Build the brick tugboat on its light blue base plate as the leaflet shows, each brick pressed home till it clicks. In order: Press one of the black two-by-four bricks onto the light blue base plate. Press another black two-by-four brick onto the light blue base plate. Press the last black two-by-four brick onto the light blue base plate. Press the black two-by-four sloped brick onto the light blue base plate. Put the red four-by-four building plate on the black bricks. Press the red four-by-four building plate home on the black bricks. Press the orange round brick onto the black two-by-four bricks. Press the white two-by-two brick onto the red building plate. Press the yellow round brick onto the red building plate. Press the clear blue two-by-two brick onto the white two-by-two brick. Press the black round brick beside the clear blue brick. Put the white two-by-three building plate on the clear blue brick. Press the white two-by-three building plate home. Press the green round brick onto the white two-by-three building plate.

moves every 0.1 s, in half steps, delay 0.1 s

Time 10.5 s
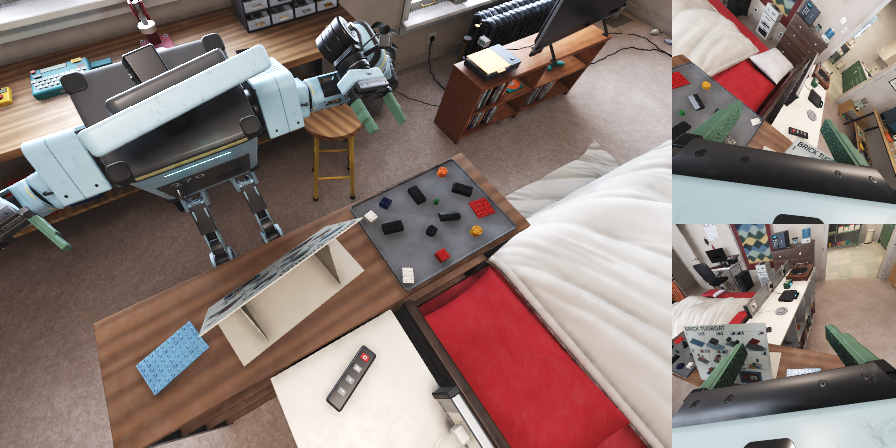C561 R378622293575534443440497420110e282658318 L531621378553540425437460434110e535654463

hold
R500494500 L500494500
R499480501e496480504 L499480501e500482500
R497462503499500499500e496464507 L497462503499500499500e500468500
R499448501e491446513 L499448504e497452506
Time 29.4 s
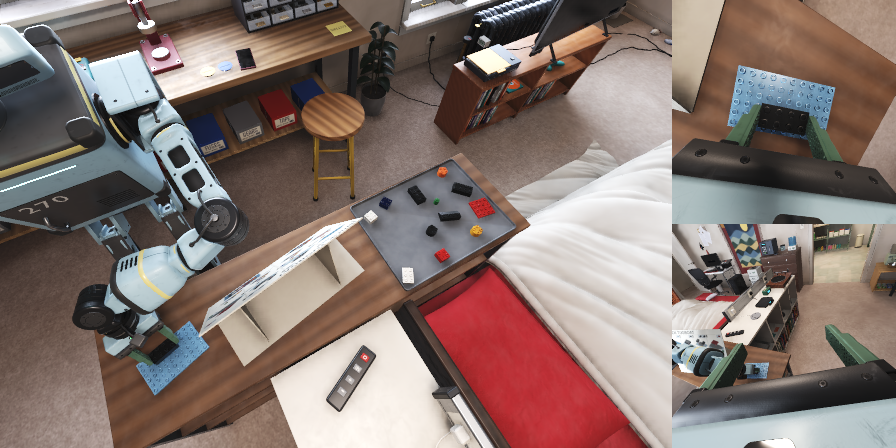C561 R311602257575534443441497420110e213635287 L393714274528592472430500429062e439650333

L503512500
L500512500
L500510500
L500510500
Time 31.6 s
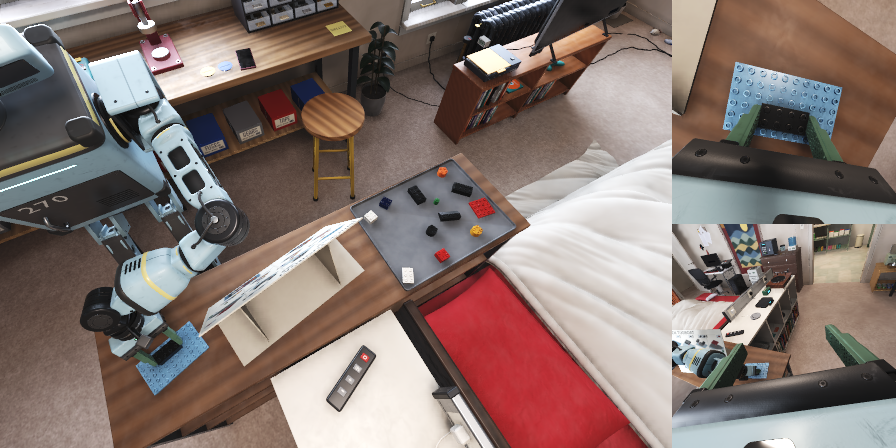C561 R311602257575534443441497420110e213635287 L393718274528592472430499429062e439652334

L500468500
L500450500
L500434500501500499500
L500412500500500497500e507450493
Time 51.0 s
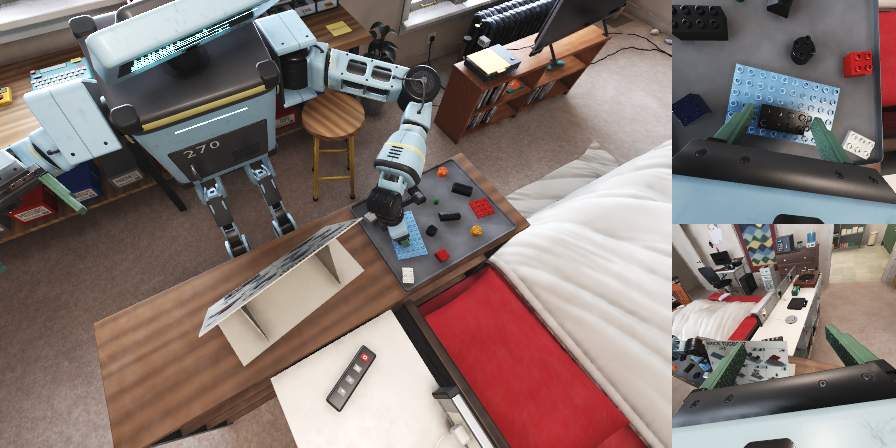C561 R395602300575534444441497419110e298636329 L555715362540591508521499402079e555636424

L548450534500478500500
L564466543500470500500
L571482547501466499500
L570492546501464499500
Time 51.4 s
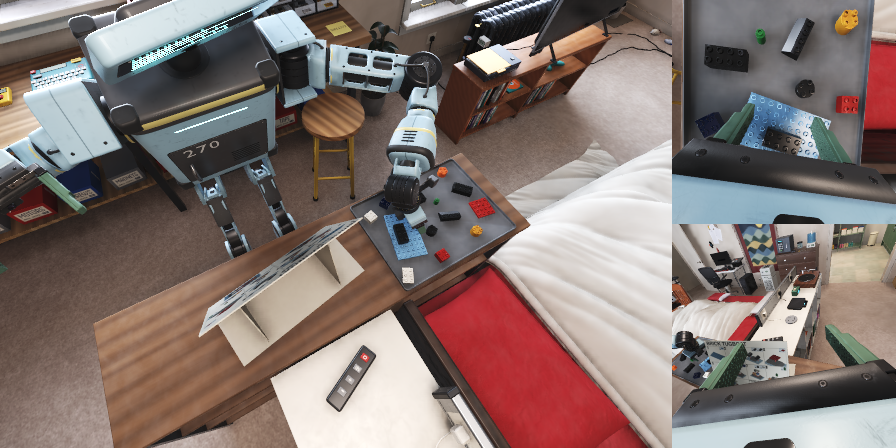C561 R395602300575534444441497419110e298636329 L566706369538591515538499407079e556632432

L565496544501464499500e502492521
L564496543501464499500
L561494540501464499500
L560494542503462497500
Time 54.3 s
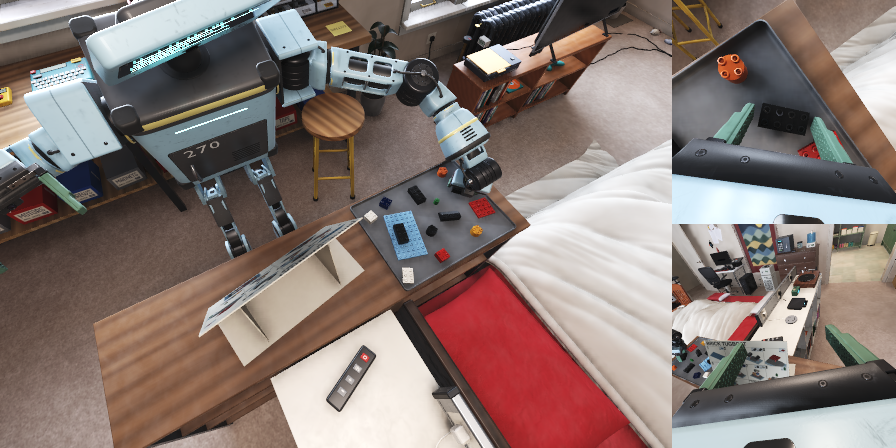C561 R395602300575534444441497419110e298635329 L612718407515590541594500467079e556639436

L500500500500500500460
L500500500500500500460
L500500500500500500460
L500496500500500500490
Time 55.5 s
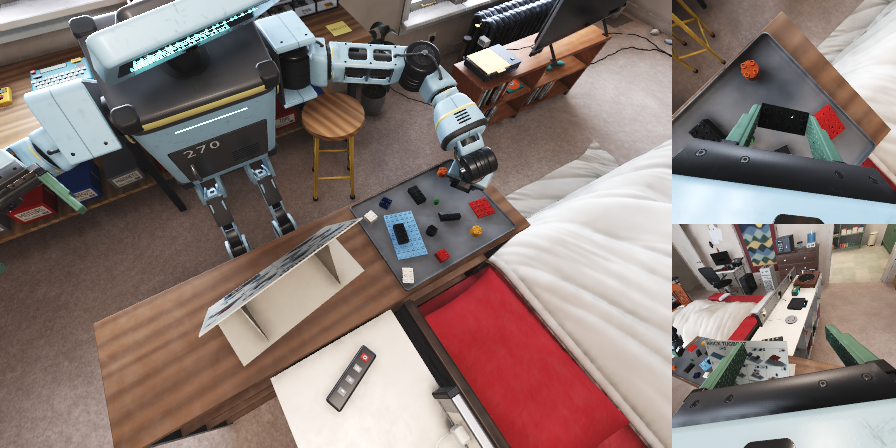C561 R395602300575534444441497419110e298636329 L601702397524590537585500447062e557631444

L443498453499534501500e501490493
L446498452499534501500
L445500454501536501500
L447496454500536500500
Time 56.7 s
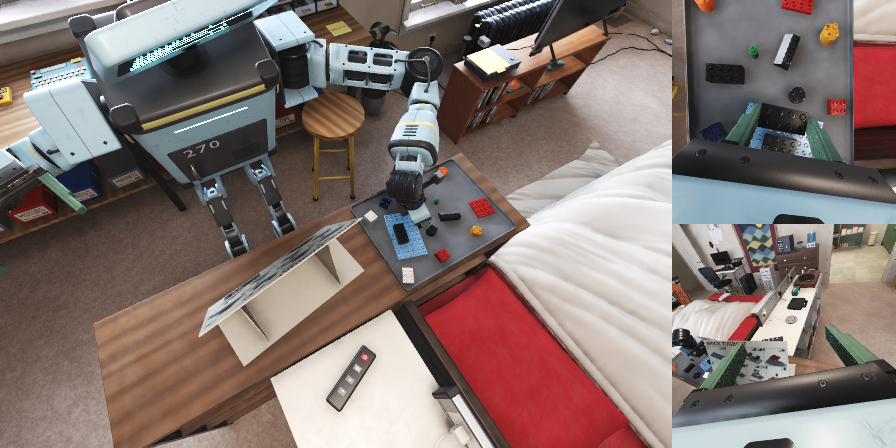C561 R395602300575534444441497419110e298636329 L564702365543590511524500403062e556631430

L491532492
L499524499499500501500
L500514500
L500506500
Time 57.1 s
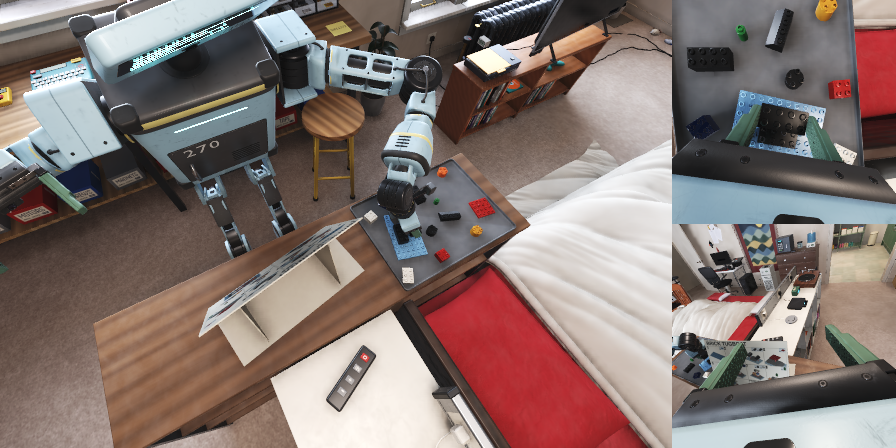C561 R395602300575534444441497419110e298636329 L563708364543590509522500402062e556633429

L500504500
L500502500
hold
hold
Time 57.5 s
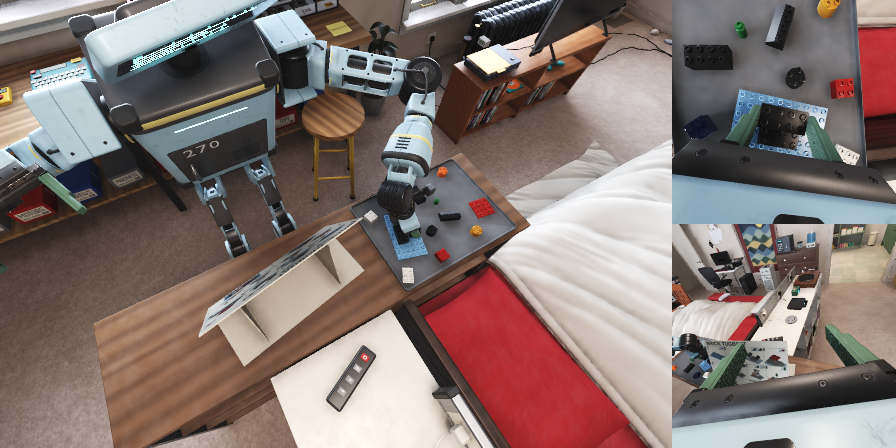C561 R395602300575534444441497419110e298636329 L563709364542590509522500402062e556633429

hold
L503506500
L504514498499500499500
L503518500
L500518500
L499520501
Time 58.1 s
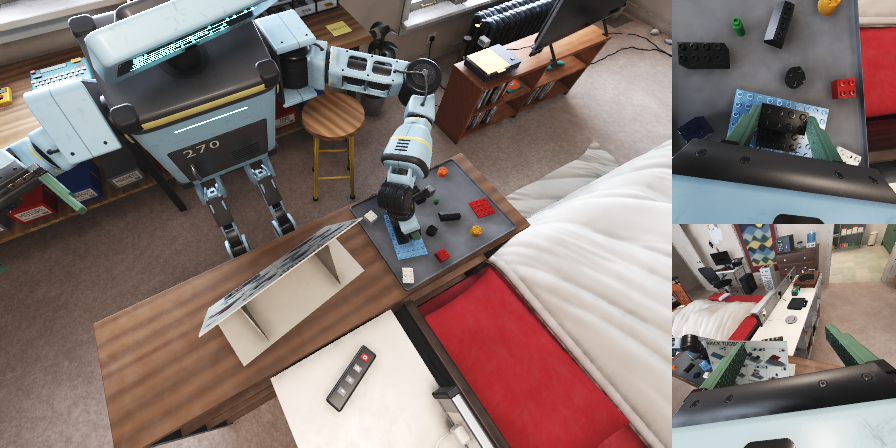C561 R395602300575534444441497419110e298636329 L563712363543590509522499402062e556635428

L497520500
L499516499
L500512500
L500516500
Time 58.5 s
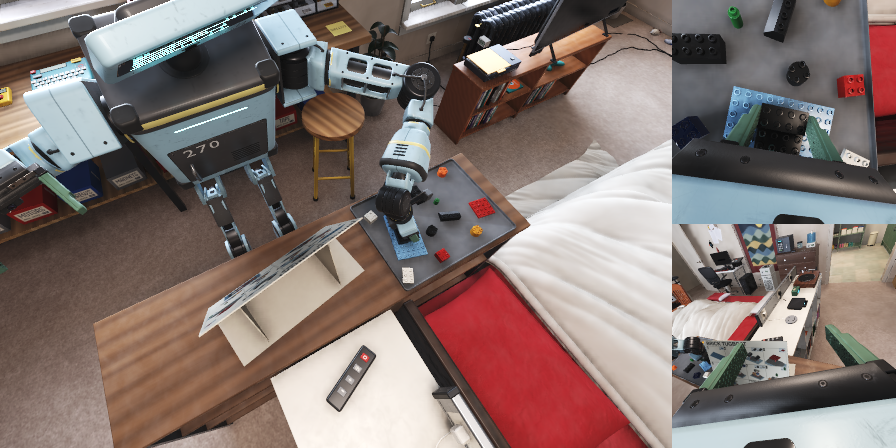C561 R395602300575534444441497419110e298636329 L563715363543590509522499402062e555636427

L500522500
L500530500501500499500
L500538500501500499500e497510486
L500534500499500507500
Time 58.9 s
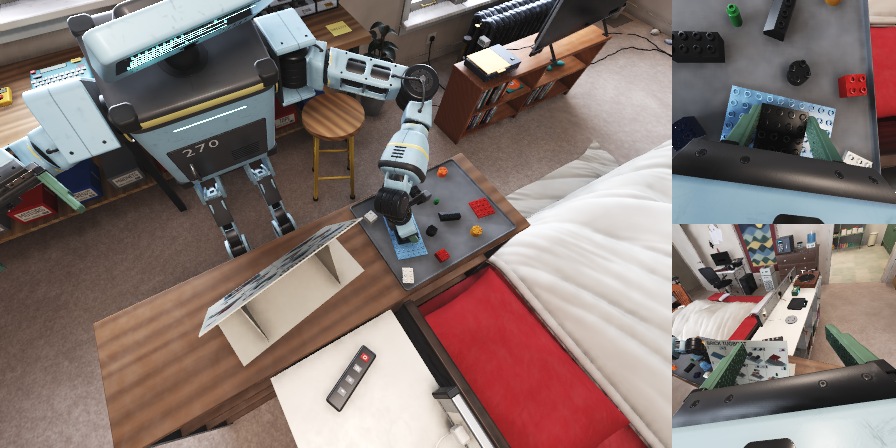C561 R395602300575534444441497419110e298636328 L563717363545589510522499402062e555637425

L501534501498500514500
L501534501497500509500
L500532500500500503500
L500522500
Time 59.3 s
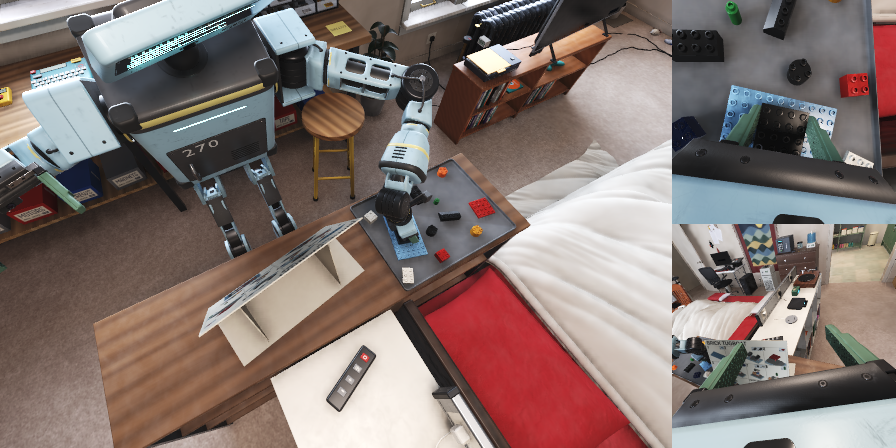C561 R395602300575534444441497419110e298636328 L563717363543590509522499402062e555636426

L500514500
L500506500
L500500500
hold
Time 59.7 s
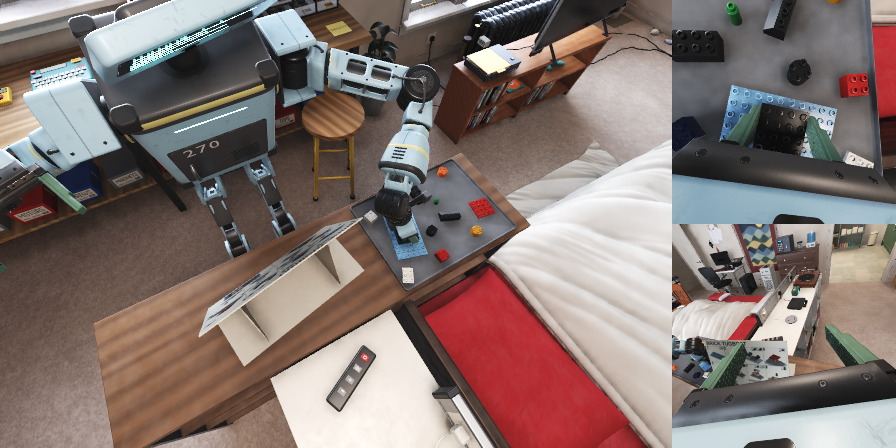C561 R395602300575534444441497419110e298636329 L563717363544589509522499402062e555637426

L500500500
L500500500500500500500
hold
L500500500500500500517
hold
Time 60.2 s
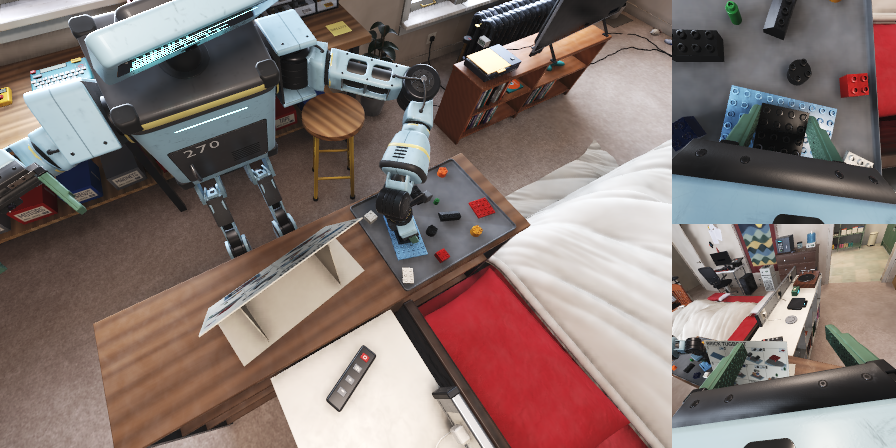C561 R395602300575534444441497419110e298636329 L563717363543590509522499403062e555636427

hold
hold
L500498500
L499482501
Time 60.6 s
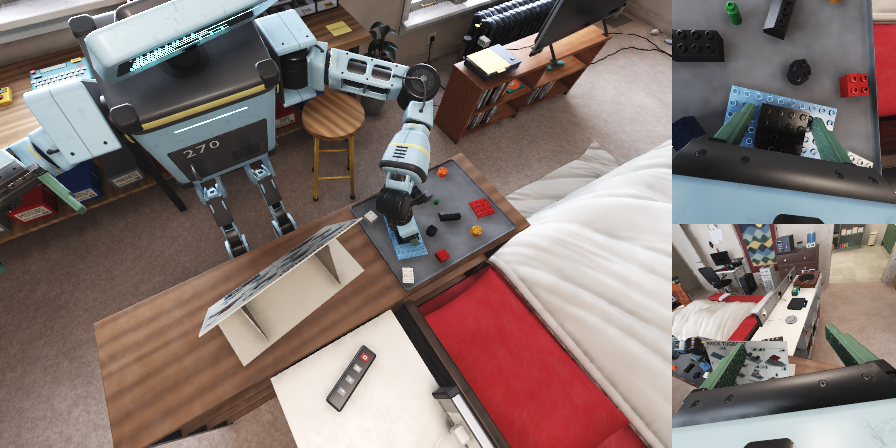C561 R395602300575534444441497419110e298636329 L563716363543590509522499403079e555636427

L500464506
L504452525500496500500
L506450549501490501500
L506462573500484503500
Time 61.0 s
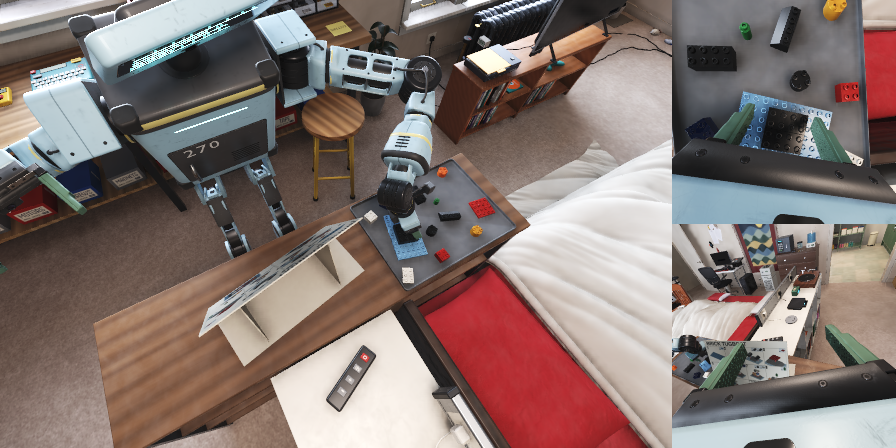C561 R395602300575534444441497419110e298636329 L563708367543590510524499403079e556634431

L509476590500480503500
L511488597500478503500
L511498594500478503500
L513512580500484503500
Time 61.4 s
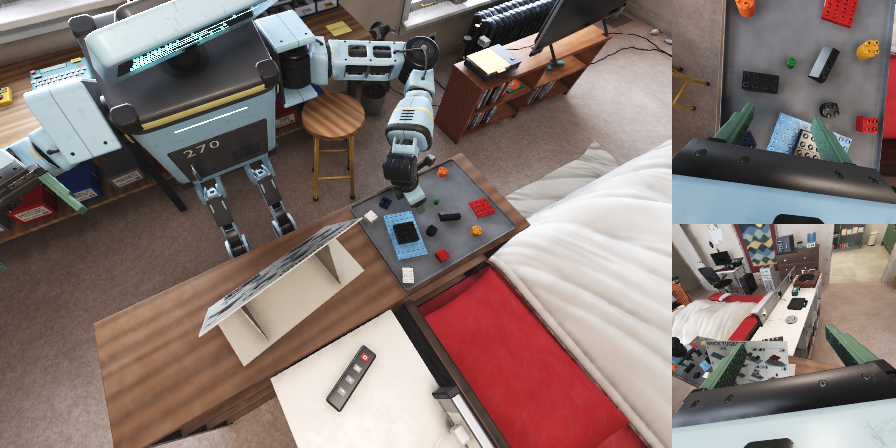C561 R395602300575534444441497419110e298636329 L565704389538591516540499408079e556631453

L516522562500488503500
L514528538
L513530518
L509520505
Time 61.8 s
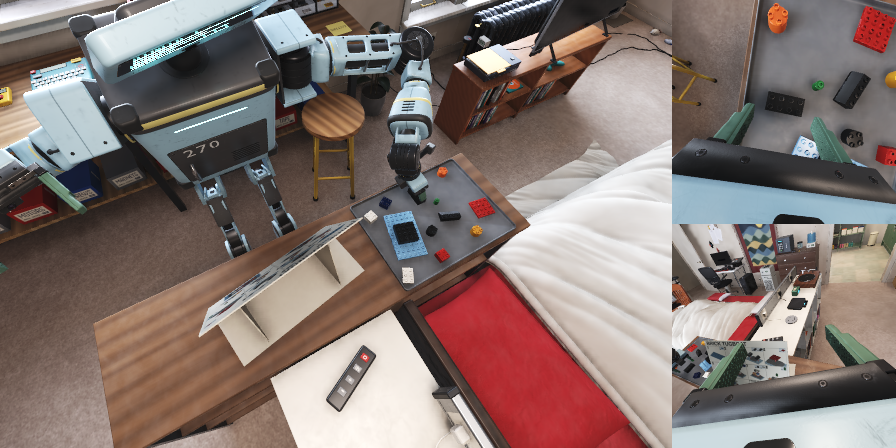C561 R395602300575534444441497419110e298636329 L569709398536591518545500411079e555632460

L503510500
hold
L500500500
hold
hold
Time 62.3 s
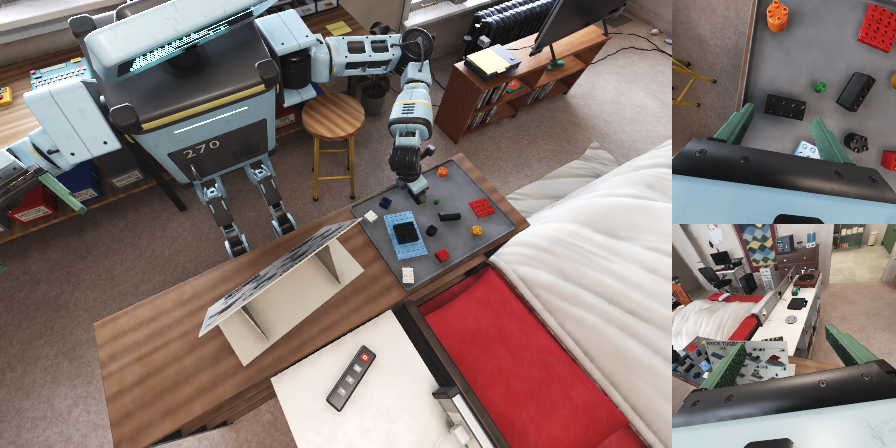C561 R395602300575534444441497419110e298636329 L569710399536591518545500411079e555633460

hold
L507512501
L513524504
L513530507e503498491
L512528505500498500500e503498491
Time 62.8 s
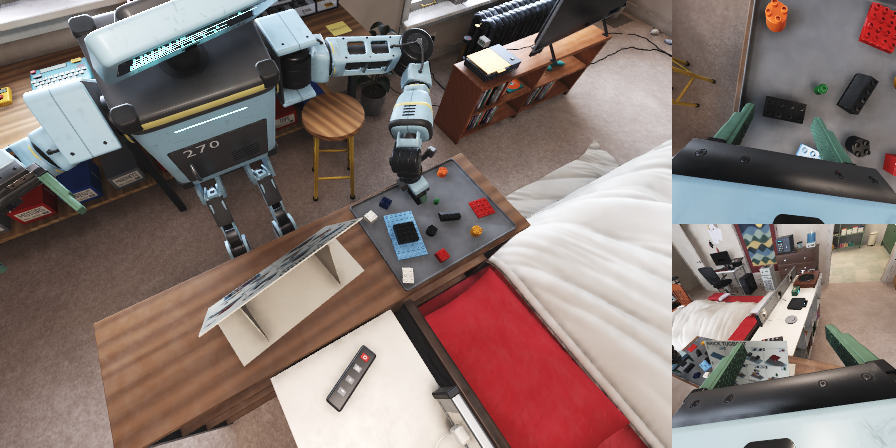C561 R395602300575534444441497419110e298636329 L571714399536591518545500411079e555633459

L511520502
L507514504
L503508503
L501504501
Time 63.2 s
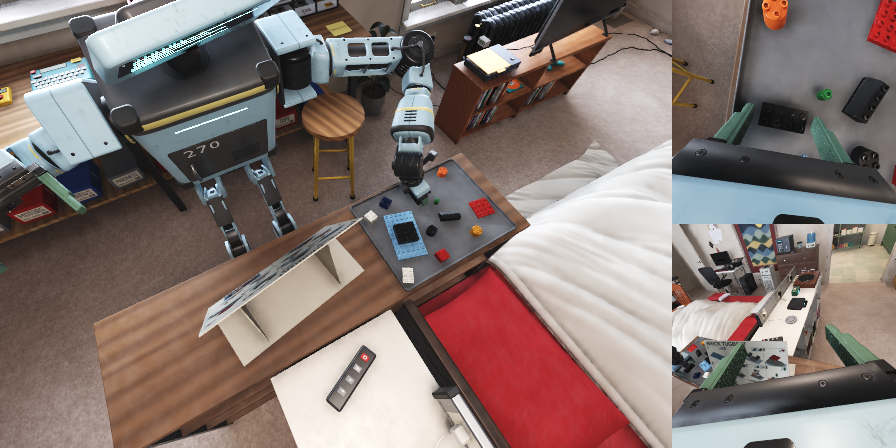C561 R395602300575534444441497419110e298636329 L573718400536591519546500411079e555633459

hold
hold
L499500499500500500460
L500500500500500500460
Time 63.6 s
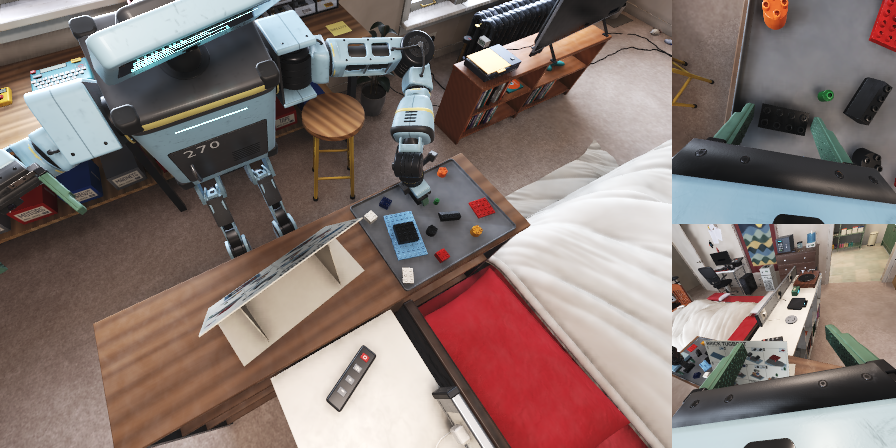C561 R395602300575534444441497419110e298636329 L573718400536591519546500411079e555633458

L500500500500500500460
L500500500500500500460
L500496500500500500490
L500478500500500500490
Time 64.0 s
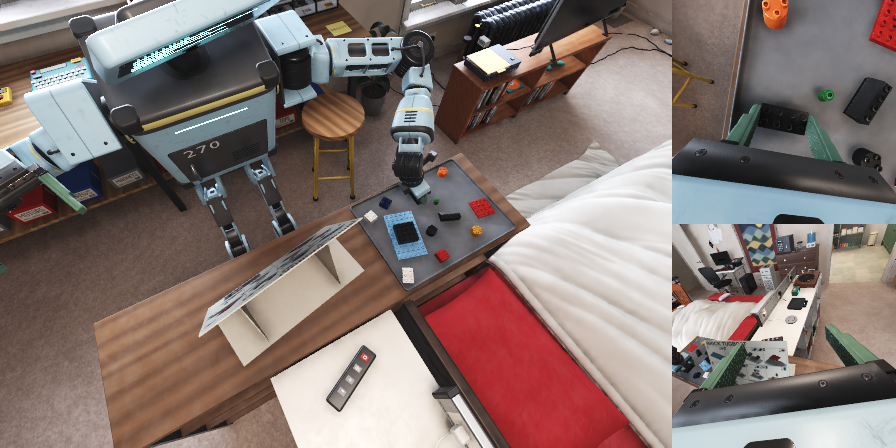C561 R395602300575534444441497419110e298636329 L573718400536591519546500411062e555633459

L500458497500504500490
L497442486500518500500
L493436472500536500500
L490448458500550500500
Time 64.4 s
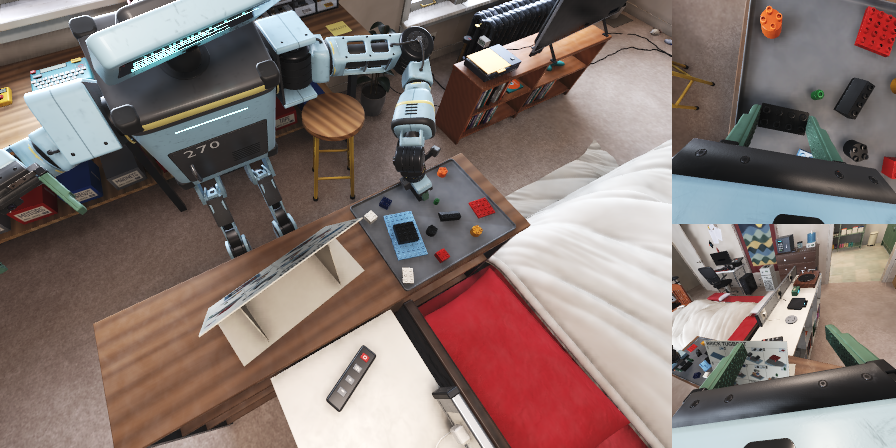C561 R395602300575534444441497419110e298636329 L572708398538591515537500407062e554631462

L488466445500556500500
L486482441500560500500
L487492444500562500500
L485496445499562501500
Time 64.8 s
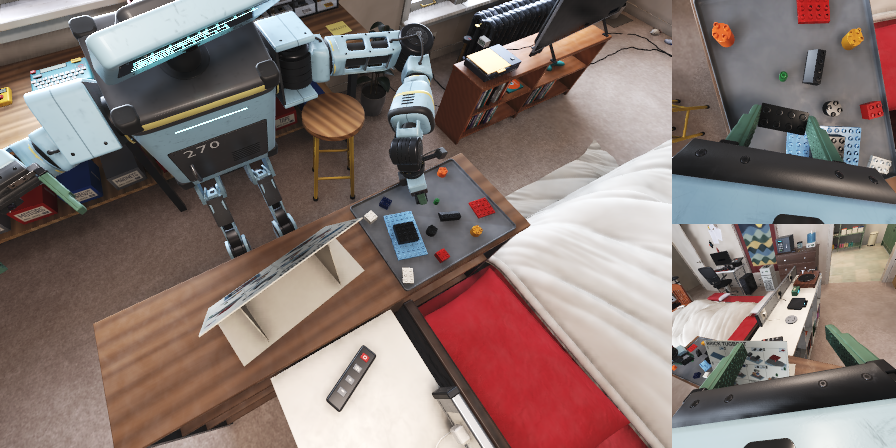C561 R395602300575534444441497419110e298636329 L570701388541591500501500400062e554631461

L487496447499560501500
L488498448500560500500e503492491
L487500447500562500500
L487498447499562501500
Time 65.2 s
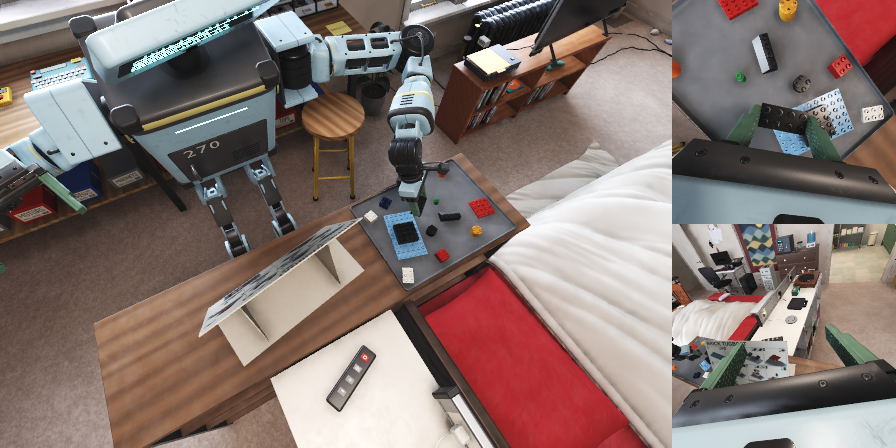C561 R395602300575534444441497419110e298636329 L567701376537591482456500410062e555630460

L487500447499560501500
L487498444500560500500
L486498441500562500500
L485504437500560500500
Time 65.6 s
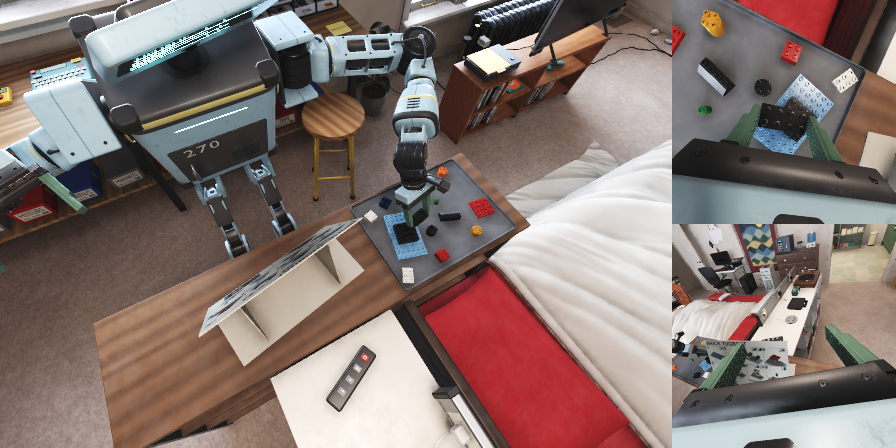C561 R395602300575534444441497419110e298636329 L564700362523591466417500444062e556630454

L483510436500556500500e507496449
L487522452500540500500e504498455
L493530472500522500500
L497530489
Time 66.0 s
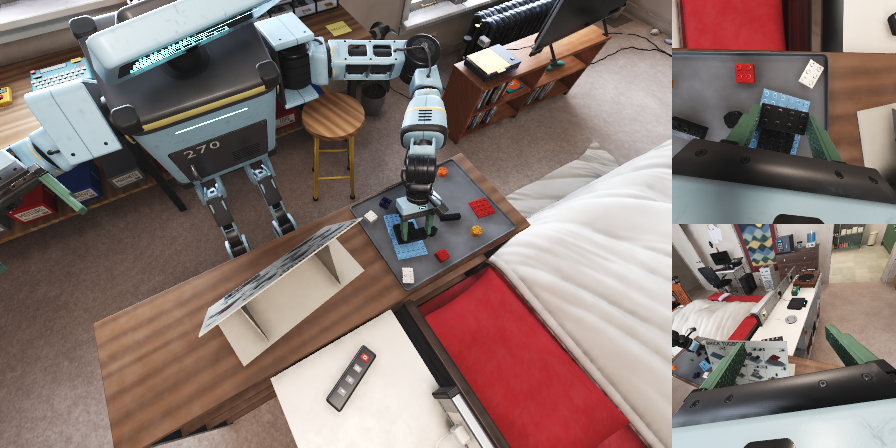C561 R395602300575534444441497419110e298636329 L561703351510591461403500476062e557630445

L499526499
L500516500
hold
L500502500
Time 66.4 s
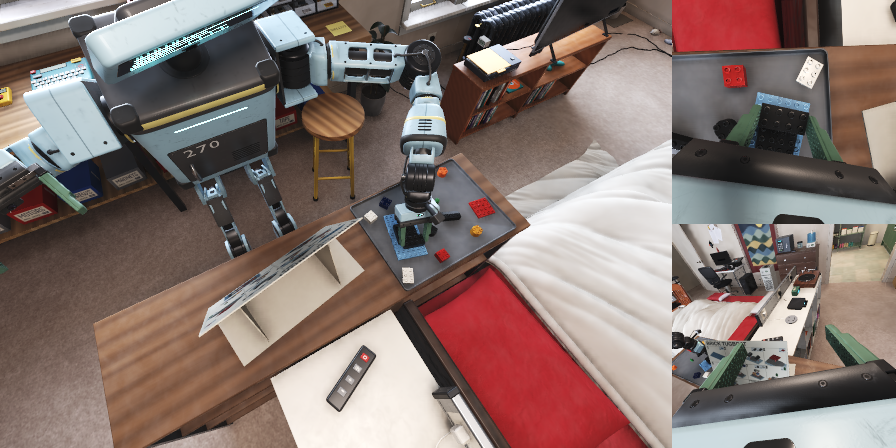C561 R395602300575534444441497419110e298636329 L561708350509591461402500478062e557631443

hold
hold
L501508499497500500500
L501514499
L501518499
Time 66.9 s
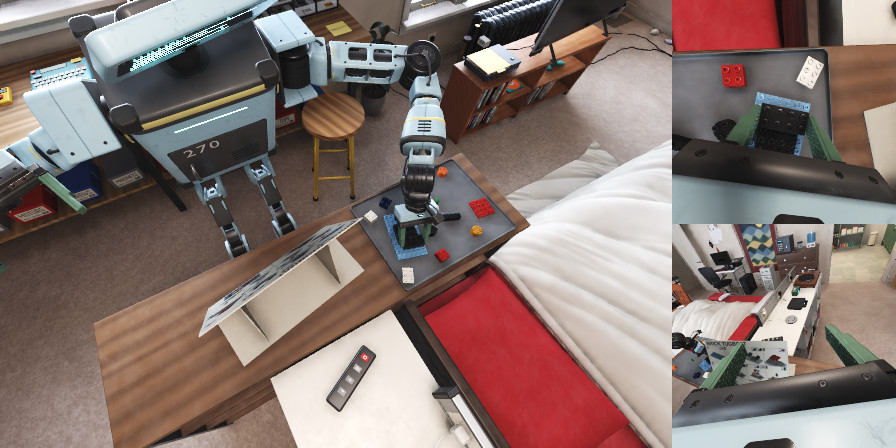C561 R395602300575534444441497419110e298636329 L561709349509591460402500478062e557632443

L500518500
L499520501
L499520501
L499516501
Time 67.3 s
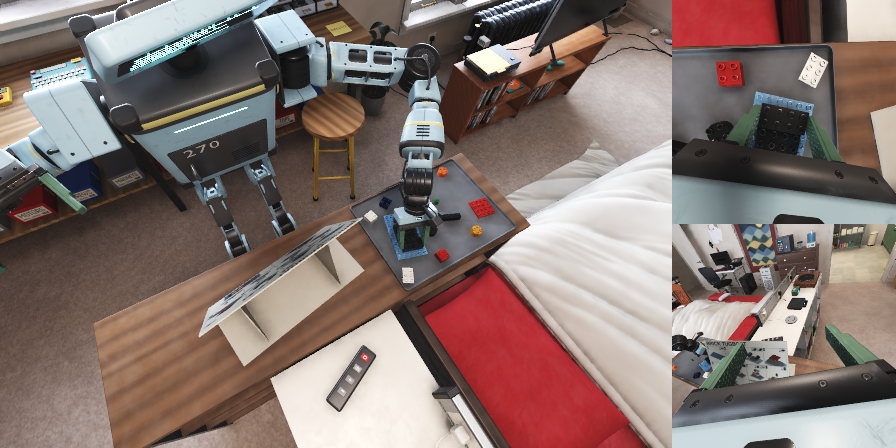C561 R395602300575534444441497419110e298636329 L561714349509591459402500478062e557633442

L500512500
L500516500
L500524500
L500534500497500500500
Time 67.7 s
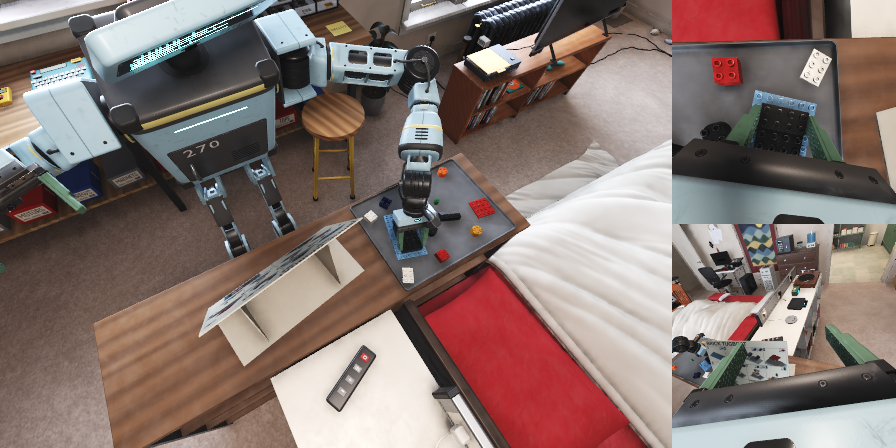C561 R395602300575534444441497419110e298636329 L561715350509591459402500478062e557634442

L499540501496500502500
L499536501506500503500
L500536500514500505500
L500536503510500504500
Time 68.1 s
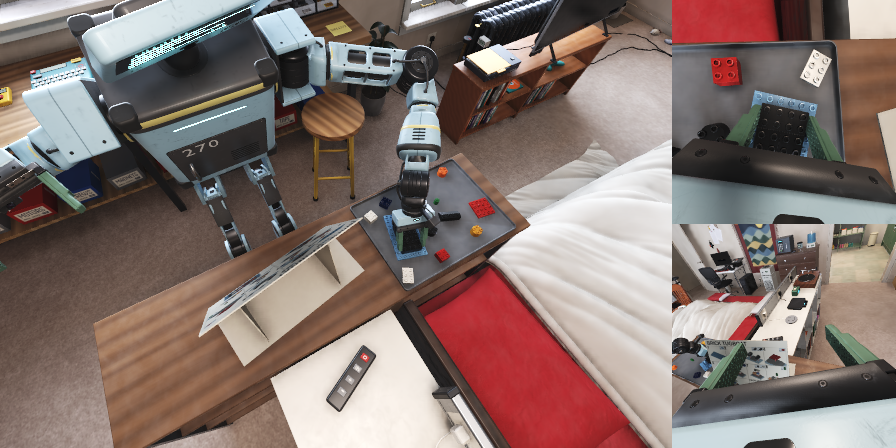C561 R395602301575534444441497419110e298636328 L561716349510590457402500478062e557635441

L500534503503500503500
L500526503501500501500e501500493
L500516503
L500508503
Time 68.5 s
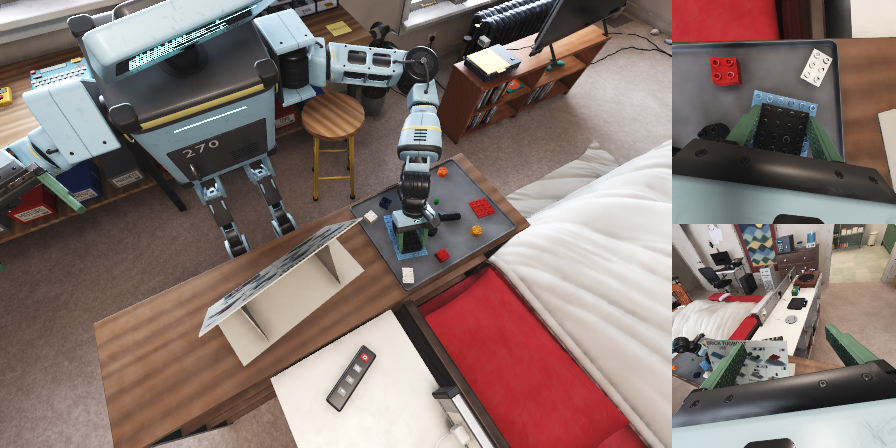C561 R395602300575534444441497419110e298636329 L561716349510590458402500478062e557634442

L500502503
hold
hold
hold
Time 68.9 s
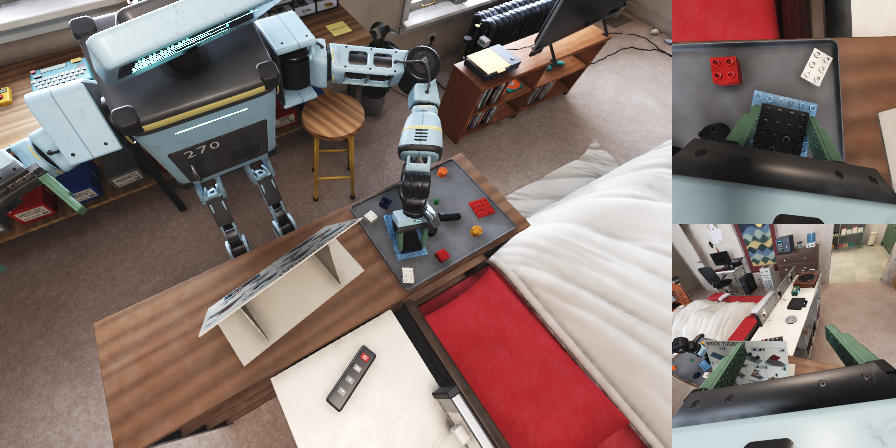C561 R395602300575534444441497419110e298635329 L561716349509591459402500478062e557634442

hold
L500502500501500501517
hold
hold
hold
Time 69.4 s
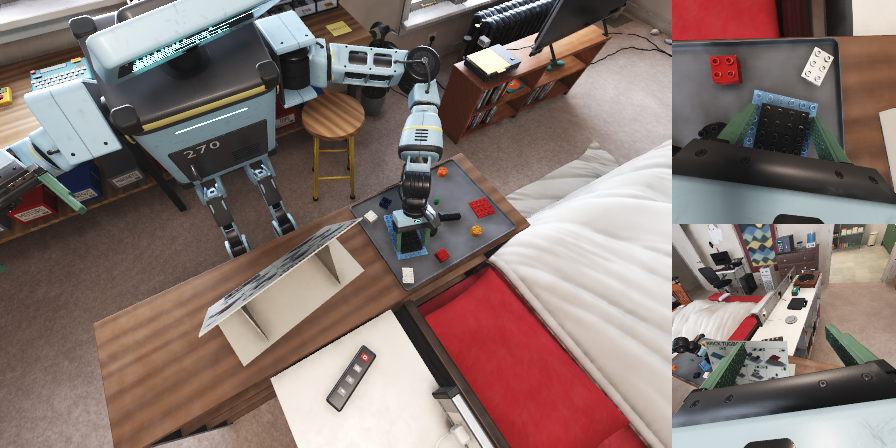C561 R395602300575534444441497419110e298635329 L561717350509591459402500478079e557634442

L500488500
L501468501
L513454512
L529450530500502500500
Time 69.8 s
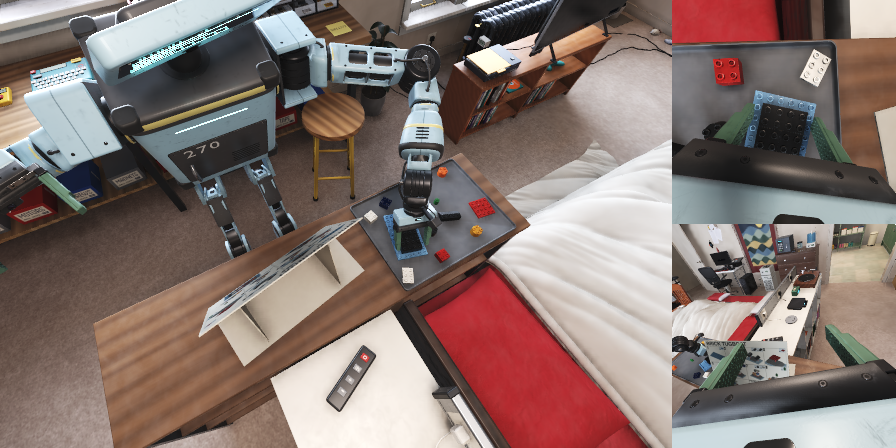C561 R395602300575534444441497419110e298635329 L561713350509591459402500478079e557633443

L549460551500504500500
L563474564500506500500
L571488571500506500500
L573494574500508500500
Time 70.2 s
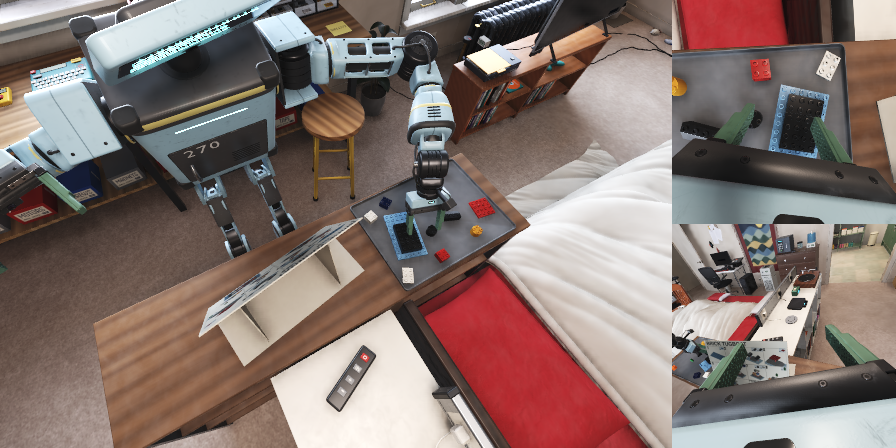C561 R395602300575534444441497419110e298636329 L573704362508591459402500481079e555631458

L572496575500508500500
L571498574500508500500
L568504565500506500500
L560516550500504500500
